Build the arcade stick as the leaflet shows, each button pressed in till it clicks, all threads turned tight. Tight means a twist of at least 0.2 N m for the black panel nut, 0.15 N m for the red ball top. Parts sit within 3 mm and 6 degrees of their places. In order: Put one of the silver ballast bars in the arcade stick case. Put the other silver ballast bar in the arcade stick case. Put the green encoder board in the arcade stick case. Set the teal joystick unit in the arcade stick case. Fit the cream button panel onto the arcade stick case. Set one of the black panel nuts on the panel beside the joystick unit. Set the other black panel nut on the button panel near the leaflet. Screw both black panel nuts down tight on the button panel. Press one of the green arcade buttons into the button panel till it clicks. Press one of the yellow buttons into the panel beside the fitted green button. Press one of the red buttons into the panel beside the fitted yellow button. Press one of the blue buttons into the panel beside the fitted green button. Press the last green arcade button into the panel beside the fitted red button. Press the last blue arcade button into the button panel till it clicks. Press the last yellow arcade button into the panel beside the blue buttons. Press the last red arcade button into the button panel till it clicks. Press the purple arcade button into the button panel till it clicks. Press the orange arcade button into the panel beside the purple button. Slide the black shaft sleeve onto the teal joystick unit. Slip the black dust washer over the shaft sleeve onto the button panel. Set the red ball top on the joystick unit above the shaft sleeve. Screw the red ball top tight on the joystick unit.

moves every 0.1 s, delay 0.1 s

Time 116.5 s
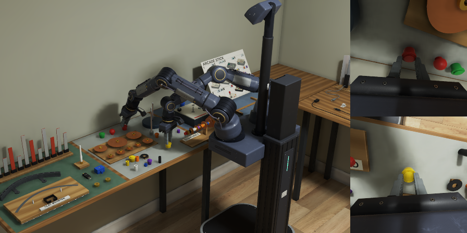C526 R494835855499600500446500416023e560746881 L427839914466591522446500416029e491740854

R528486545
R528485547
R527485546
R526485546
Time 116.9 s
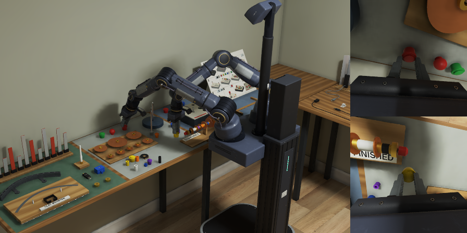C526 R505829875499600500446499416023e567729896 L427839914466591522446500416029e491740854

R527485547 L501499500
R526486547
R526487547e522484532
R525488547e523486531
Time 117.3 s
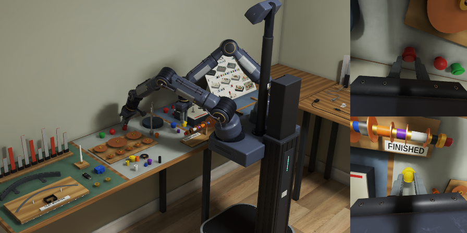C526 R516823895500600500446499416023e577718909 L427839914466591522446500416029e491740854

R525488548e524487529
R525490547e524490526
R525491548e524492525
R524492548e523494524
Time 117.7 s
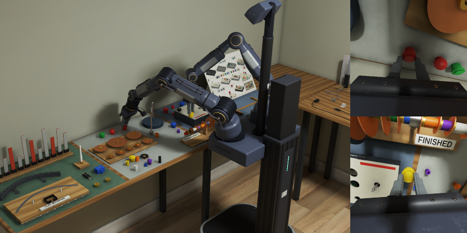C526 R527818916500600500446499416023e588712922 L427839914466591522446500416029e491740854

R523493550e523496524
R523495551e522498523
R523497550e520500522
R522500549
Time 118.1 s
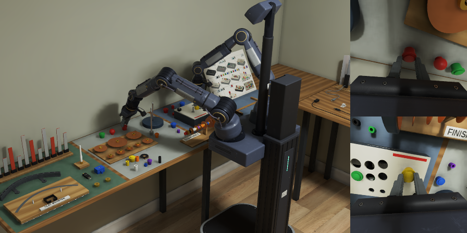C526 R537816938500600500446499416023e598710932 L427839914466591522446500416029e491740854

R521502550
R519506547
R518510544501500500500
R513513530
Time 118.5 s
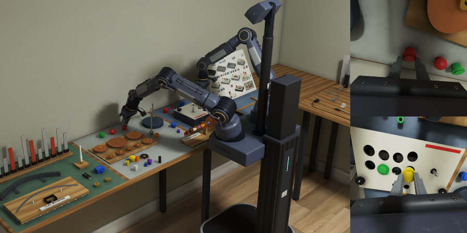C526 R545818959500600500446500416023e606711941 L427839914466591522446500416029e491740854

R507514517
R503509507
hold
hold
